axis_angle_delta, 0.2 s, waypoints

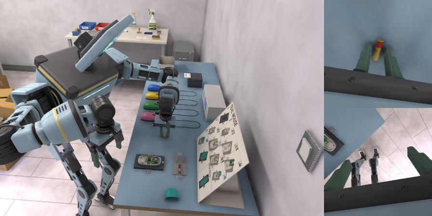R 464 -249 1052, 0 0 -100, 0 -100 0, 110. L 449 200 835, -1 1 -100, -90 -44 0, 25. Base. Camera 970 -716 1699, -43 72 -54, 85 53 3

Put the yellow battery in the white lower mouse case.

right position: 0.0 0.0 0.0
left position: 0.0 0.0 0.0; gripper: 0.8
base: 0.0 0.0 0.0
